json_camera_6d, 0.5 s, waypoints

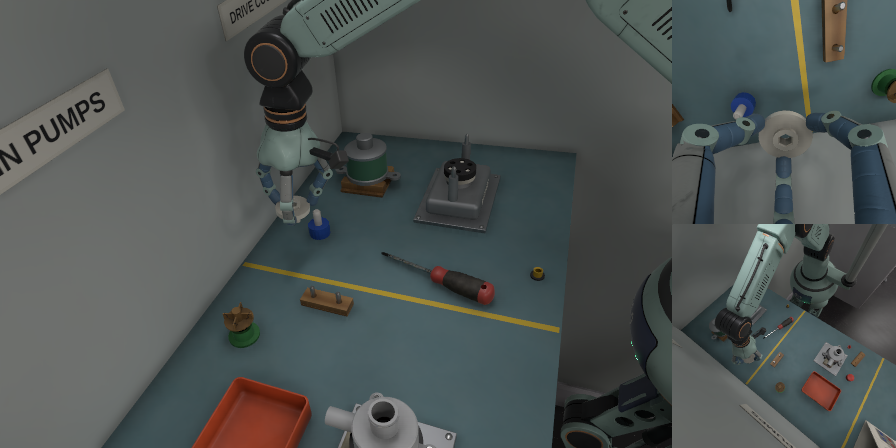R -68 -33 823, 2 76 64, -89 30 -33, 49, tips 0 -30 146, 28 17 146, -30 17 146. Base. Camera 1473, -11 -78 -62
{"arm": {"position": [-0.068, -0.033, 0.823], "rotation": [0.446, 0.570, -0.690, -0.895, 0.302, -0.329], "gripper": 0.049, "thumb": [0.000, -0.030, 0.146], "index": [0.028, 0.017, 0.146], "middle": [-0.030, 0.017, 0.146]}, "base": [0.000, 0.000, 0.000]}

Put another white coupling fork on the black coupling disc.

{"arm": {"position": [-0.009, -0.108, 0.802], "rotation": [0.242, 0.749, -0.617, -0.939, 0.020, -0.344], "gripper": 0.034, "thumb": [0.000, -0.012, 0.139], "index": [0.003, 0.004, 0.135], "middle": [-0.003, 0.003, 0.134]}, "base": [0.000, 0.000, 0.000]}
